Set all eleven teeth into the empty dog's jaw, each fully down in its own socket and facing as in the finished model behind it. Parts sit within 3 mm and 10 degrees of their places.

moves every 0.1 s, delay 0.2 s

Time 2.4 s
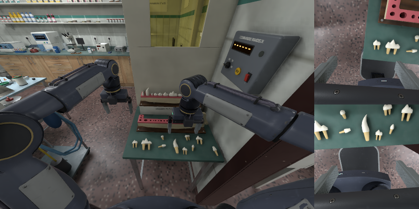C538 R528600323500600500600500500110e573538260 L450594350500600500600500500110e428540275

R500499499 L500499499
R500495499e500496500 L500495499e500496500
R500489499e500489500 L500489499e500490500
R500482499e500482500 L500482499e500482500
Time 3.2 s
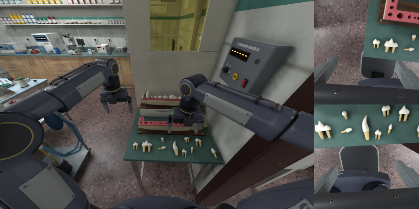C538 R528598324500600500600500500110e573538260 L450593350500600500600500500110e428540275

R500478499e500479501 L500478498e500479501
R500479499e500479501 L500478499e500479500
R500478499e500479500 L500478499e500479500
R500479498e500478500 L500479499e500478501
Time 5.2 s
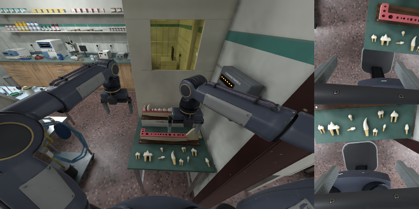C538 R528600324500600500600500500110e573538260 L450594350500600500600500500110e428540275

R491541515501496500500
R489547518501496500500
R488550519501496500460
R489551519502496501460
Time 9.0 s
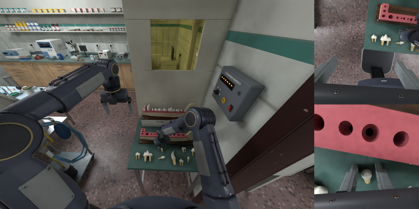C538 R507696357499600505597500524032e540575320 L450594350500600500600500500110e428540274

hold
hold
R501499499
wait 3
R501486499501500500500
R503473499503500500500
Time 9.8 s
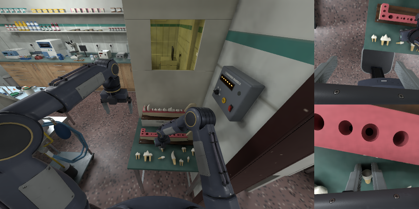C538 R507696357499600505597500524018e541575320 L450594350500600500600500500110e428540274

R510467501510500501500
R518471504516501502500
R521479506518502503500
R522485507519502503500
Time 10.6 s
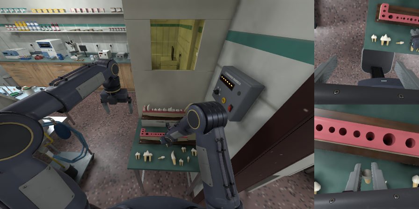C538 R519681361494592540598498521018e529557302 L450594350500600500600500500110e428540274

R522485507520502503500
R524485508521502503500
R523486507520502503500e469528503
R524486506521503503500e476531510
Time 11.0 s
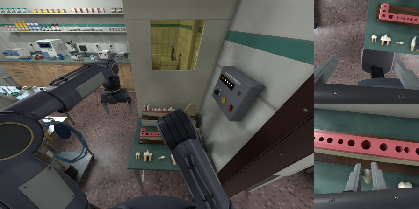C538 R528675364491577563598497517018e507563296 L450594350500600500600500500110e429540275

R522486505520502503500e486529515
R523485505520502503500e494529519
R524486505520502504500e500530523
R524486504520502504500
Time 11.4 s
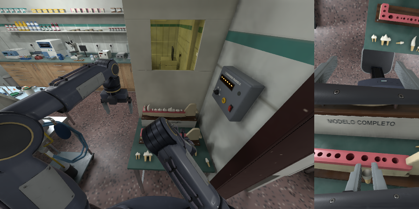C538 R537669366491556582599497513018e500575301 L450594350500600500600500500110e429540275

R523487506520502504500
R522489509518502503500
R516497515514501502500
R509503519508501502500
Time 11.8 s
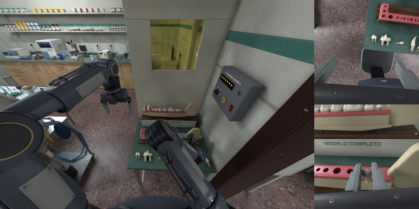C538 R546663369491531595600499510018e504586312 L450594350500600500600500500110e429540275

R504505514e504512508
R502502505501500500500
hold
hold
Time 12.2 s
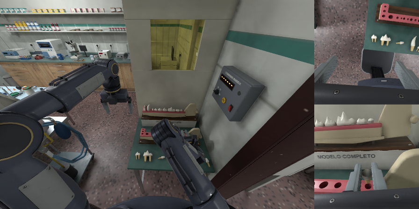C538 R550664375492521597600500509018e506591316 L450594350500600500600500500110e428540274

R500505499500500501500
R500510498499500501500
R501514498
R501513499
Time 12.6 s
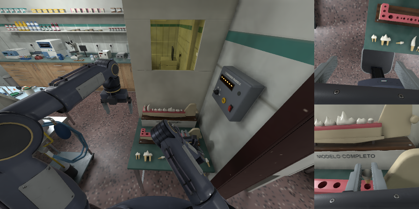C538 R550666375491520598600500509018e507593317 L450594350500600500600500500110e428540274

R501512499
R500509499500500500515
R501505499500500500504
hold
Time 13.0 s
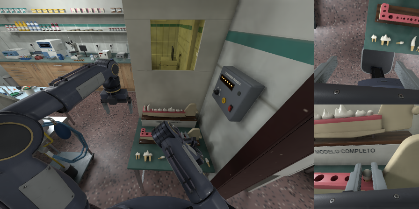C538 R550671375491521597600500509018e507597318 L450594350500600500600500500110e429540274

hold
hold
hold
hold
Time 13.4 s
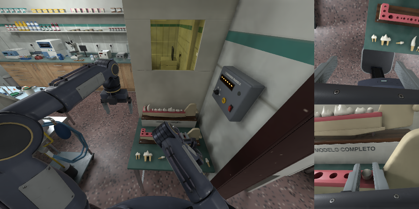C538 R550672375491521597600500509022e508598319 L450594350500600500600500500110e428540274

hold
hold
R500499499
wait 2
R500493489 L493508497501500500500
R499487480499500500500e492491492 L485517495503500500500
R487491479493500500500e485479483 L476527492504500500500
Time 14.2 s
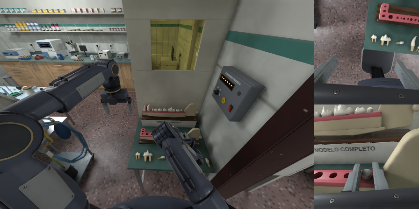C538 R550671374491521597600500509022e507597318 L449595350500600500600500500110e428540274

R473499484487500499526 L471534490505500500500
R462506488483500498500 L469539490505500500500
R460509489482500498500 L469538490505500500500
R459511489481500498500e485464462 L468538491505500500500
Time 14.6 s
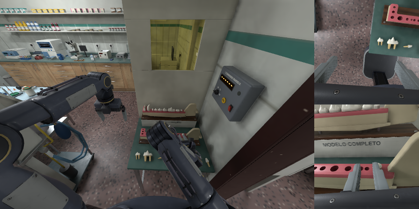C538 R541670367492535593600500509024e500586309 L438608347500600506600500500110e424540266

R460510490481500498500e490467464 L469537490505500500500
R460510490481500499500e496469468 L470537490505500500500
R459509489480500499500e503470473 L471536491505500501500
R459509488480500498500 L476529492504500501500
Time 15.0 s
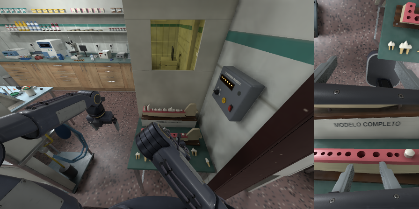C538 R524674363493559581600500509048e496572294 L425624343501599513600499500110e421540262

R461508489481500498500 L484520494503500500500
R461509489481499498500 L492510496
R461509488480499498500 L497503498
R461508488481500498500
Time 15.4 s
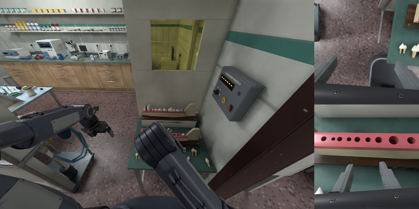C538 R507678359494579562600500510048e500563288 L417634341501598517600499500110e420540261

R461507488481500499500
R460508487481500499500
R460507488480500498500
R460507487480500498500
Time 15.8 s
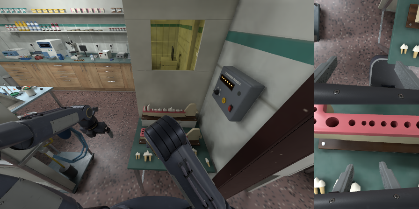C538 R490682355496592539600500510048e506561293 L417634341501598517600500500110e420540261

R460507487480499499500
R461507486481499499500
R463506487482500499500
R469504489485500499500
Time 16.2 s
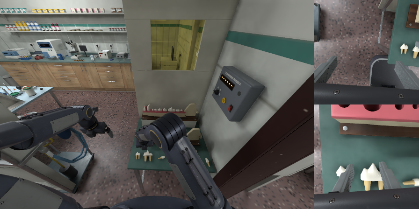C538 R473685350499599512599500511048e507568301 L417634341500598517600500500110e420540261

R477503492489500499500
R488501495494500500500
hold
hold
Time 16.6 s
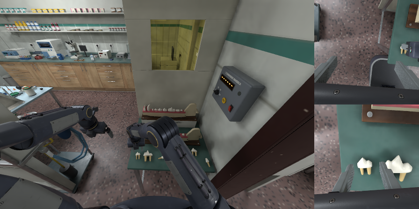C538 R463686346501600495599500510048e504576305 L417634341501598517600500500110e420540261

hold
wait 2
L502499499
R502500499
L502499498
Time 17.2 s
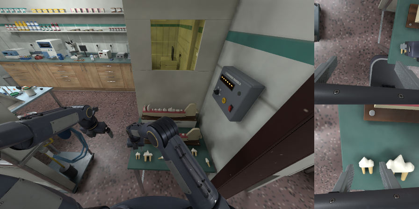C538 R463686346500600495599500510048e504576306 L417634341501598517600500500110e420540261

hold
hold
hold
R500511499500499499500
R499522498
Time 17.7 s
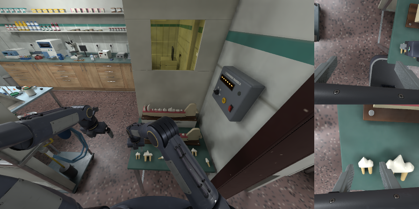C538 R463686346500600495599500510048e504576306 L418634341501598517600500500110e420540261

R499526498
R500519499
R501511498
hold
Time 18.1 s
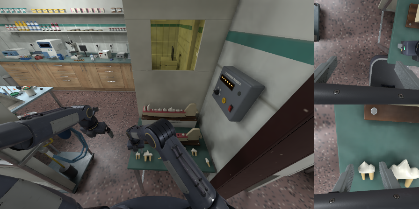C538 R463694346501600495599499511048e501583308 L417634341501598517600500500110e420540261

hold
R501499499500500500483
hold
hold
hold
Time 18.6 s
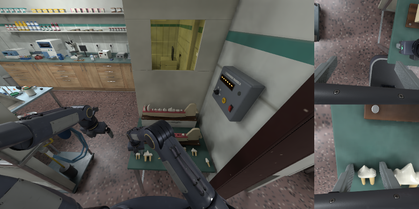C538 R463697346501600495599499511048e501583308 L417634341501598517600500500110e420540261

hold
hold
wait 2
R501485500501499501500
R503473501502498502500
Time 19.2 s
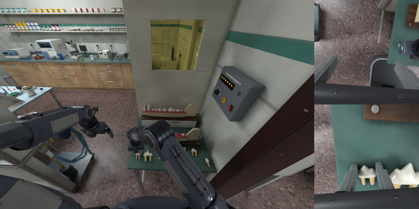C538 R463697346501600495599499511033e501583308 L417634341501598517600500500110e420540261

R507468505507494503500
R512474507511491504500
R514481509514489505500
R515487509514488506500
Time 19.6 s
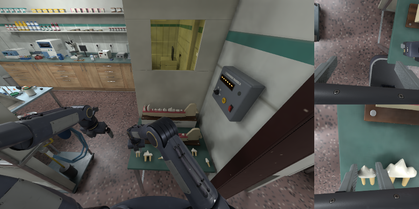C538 R465687347498600501599502517033e506573304 L418634341501598517600499500110e420540261

R514491509514488506500
R514491509514488505500
R515490508515488505500
R515489508515489506500
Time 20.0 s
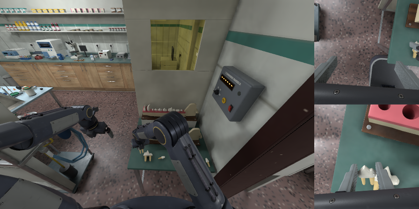C538 R470682351488597520594505534033e512564301 L417634341501598517600499500110e420540261

R516488509516491506500
R517489510517493505500
R517488510518495505500
R519487510518497506500
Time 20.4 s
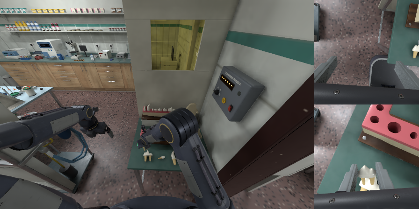C538 R476678355476590538588503548033e514559297 L417634341501598517600500500110e420540261

R519486510518500506500
R519486510518504506500
R519486510518507505500
R519487510517509505500
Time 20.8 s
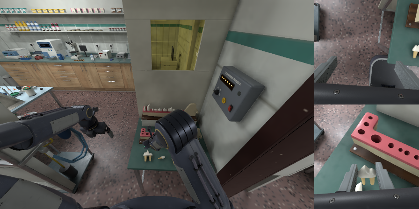C538 R483673360469575558586497550033e507559291 L417634341501598517600500500110e420540261

R518488510516511505500
R518488509515512505500
R518488508515513505500
R518488507514513506500e473523488
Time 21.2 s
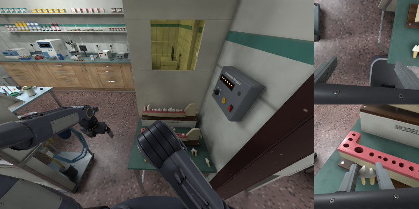C538 R491668364473557578593493537033e496565285 L417634341501598517600500500110e420540261

R518489507514513506500e476523490
R518489507514513505500e478523491
R518490509514513505500e481524494
R517491511513512505500e484525498
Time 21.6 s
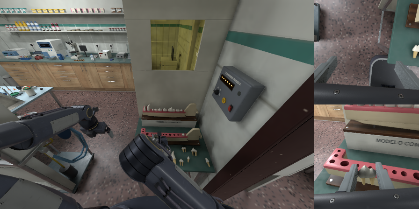C538 R498663368485538591598496518033e486574281 L417634341501598517600500500110e420540261

R513498516509509504500
R508504520506505502500
R504505515
R502502505501501500500
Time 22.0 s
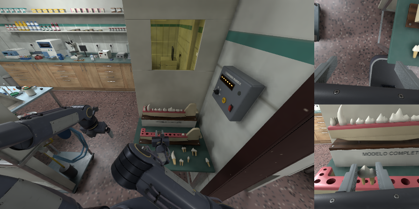C538 R504661374497523597600500503033e482582283 L417634341501598517600500500110e420540261

hold
hold
R500506499
R500512499499499500500
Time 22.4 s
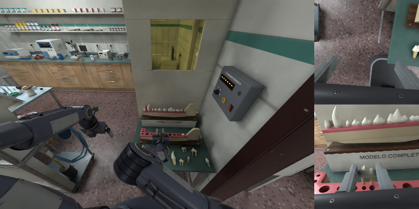C538 R504662377498522598600500502033e481584284 L417634341501598517600500500110e420540261

R500517498
R500518498
R500517499
R501512499500500500507
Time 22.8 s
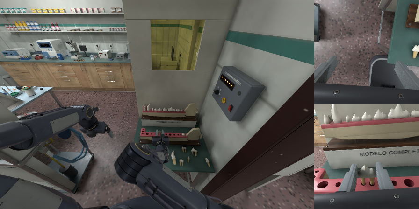C538 R504667376498523597600500503033e480589286 L417634341501598517600500500110e420540261

R501506499
hold
hold
hold
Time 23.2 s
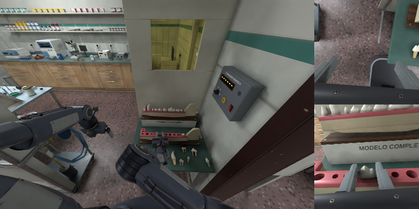C538 R504672376498523597600500502041e480592287 L417634341501598517600500500110e420540261

hold
R501492488
R501486479499500500500e496485482
R497491478493500500500
R494500485486500500540
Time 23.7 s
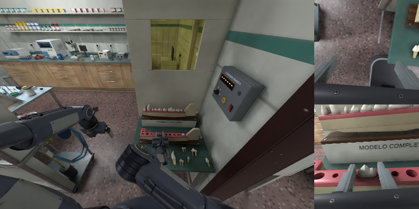C538 R504670373498523597600500503041e479589284 L417634341501598517600500500110e420540261

R493508489481500500500
R493509491480500499500
R492509491479500499500
R491509491479500499500
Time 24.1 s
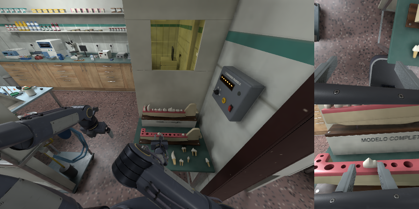C538 R501671368498542591600500503041e485576282 L417634341501598517600500500110e420540261

R491509490480500500500
R491509490480500500500
R492509490480500500500
R492508490479500499500
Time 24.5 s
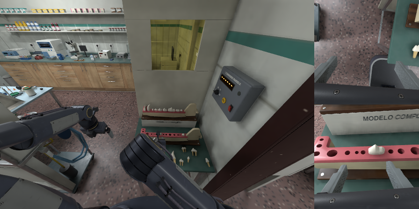C538 R497675364498566575600500503081e492567283 L417634341501598517600500500110e420540261

R492508489479500499500
R492508489480500500500
R492508489480500500500
R492507489480500500500
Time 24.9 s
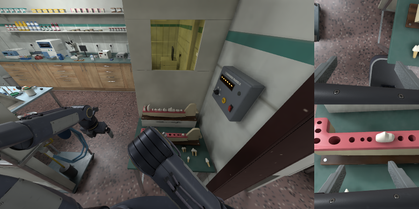C538 R494679360499585553600499503081e496564285 L417634341501598517600500500110e420540261

R492507489479500500500
R492507488479500500500
R492506488480500500500
R492506488480499499500
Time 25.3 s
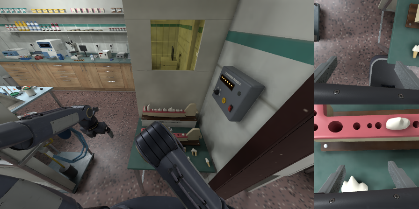C538 R490682356499596527600500503081e500566292 L417634341501598517600500500110e420540261

R492505488480499499500
R492505488480500500500
R492505488479501500500
R492505488480500500500
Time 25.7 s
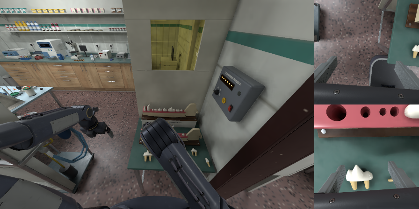C538 R486684351501600499600499504081e501572299 L417634341501598517600500500110e420540261

R493503490484500500500
R495502493488500500500
R498501495493500500500
hold
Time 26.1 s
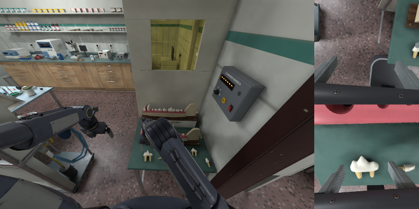C538 R483686347501596473600500504081e503580307 L417634341501598517600500500110e420540261

hold
hold
R500510497
R499521494
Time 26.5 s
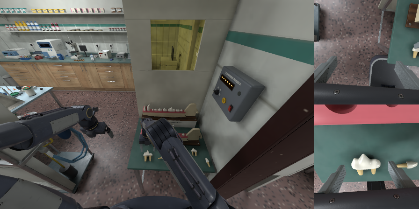C538 R482687347501595469600500504081e503581308 L417634341501598517600500500110e420540261

R500524492
R500519493
R501510495500500501500
hold
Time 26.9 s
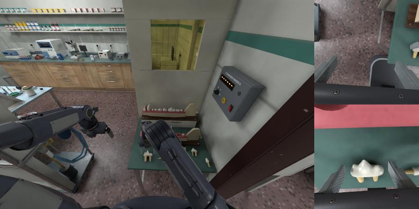C538 R482695345501595469600500504081e501585309 L417634341501598517600500500110e420540261

hold
R500499500500500500481
hold
R501499499
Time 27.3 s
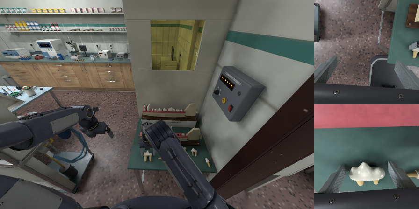C538 R482696344501595469600501504081e501585309 L417634341501598517600500500110e420540261

hold
hold
hold
R502486502501500500500
R504474505503500500500
